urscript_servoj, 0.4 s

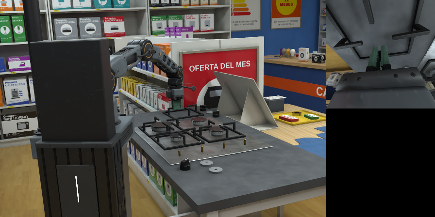R joints 22 66 54 0 60 38, 625 -230 46, 0 0 -100, -87 -49 0, 7. Torso joints 574. Base. Camera -1248 -454 470, 96 15 -22, 14 -99 -5
servoj([0.3862, 1.1578, 0.9372, -0.0043, 1.0495, 0.6709])
rq_move(237)
set_torso([0.574])
set_base([0.000, 0.000, 0.0000])

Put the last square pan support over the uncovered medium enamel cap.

servoj([0.4186, 0.9910, 1.0964, -0.0042, 1.0568, 0.6388])
rq_move(255)
set_base([0.000, 0.000, 0.0002])
